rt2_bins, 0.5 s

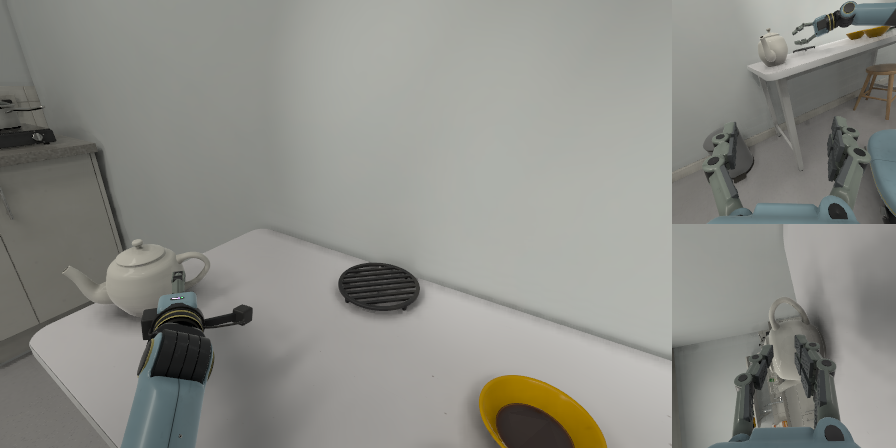R 573 -178 91, 96 22 -15, -17 7 -98, 29. L 454 354 -17, 38 -92 -10, -91 -34 -25, 104. Camera 19 -361 441, 90 -17 -40, -18 -98 0

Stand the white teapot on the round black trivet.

0 142 89 135 88 89 91 184 128 128 128 128 128 128 0
